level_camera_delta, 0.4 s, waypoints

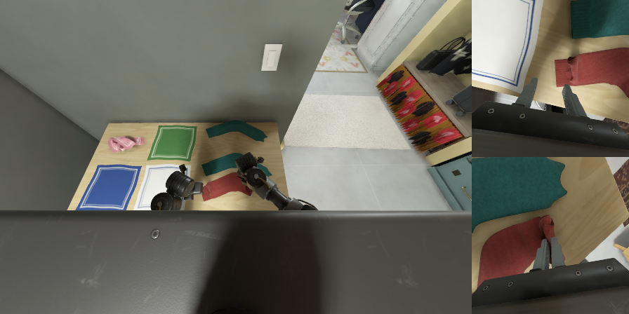R 81 783 256, 19 97 -11, 83 -22 -51, 6. L -197 737 205, -1 99 14, 100 0 7, 50. Base. Head 0 62. Camera 1612, 0 88 47, 100 0 0

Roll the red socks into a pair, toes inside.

R471511516490500485501 L500500500 B500500500
